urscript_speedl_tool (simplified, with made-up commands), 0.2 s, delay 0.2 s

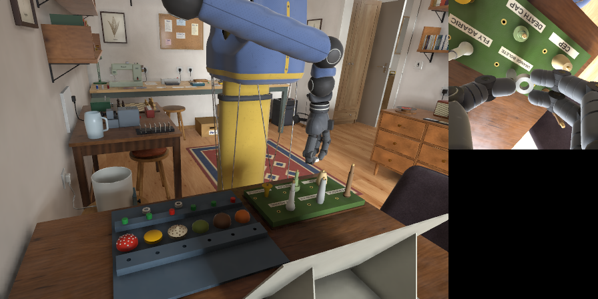R 328 368 869, 9 99 7, 61 -11 79, 17, tips 0 -21 158, 15 18 160, -15 18 160. Base. Camera 1293, 1 36 93, 100 -3 0

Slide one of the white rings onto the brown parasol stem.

speedl(in_tool([-0.174, 0.145, -0.005, -0.04, -0.03, 0.00]), a=5)
rq_move(251)
set_thumb([0.000, 0.000, 0.000])
set_index([0.000, 0.000, 0.000])
set_middle([0.000, 0.000, 0.000])
set_base([0.000, 0.000, 0.00])
